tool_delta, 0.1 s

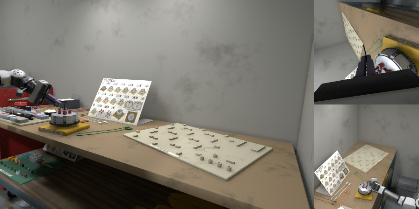R -469 151 934, 86 51 -5, -51 86 1, 4. Base. Camera 299, 1 14 99, 100 -4 0

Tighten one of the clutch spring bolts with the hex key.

R497505493498514508496 B500500500
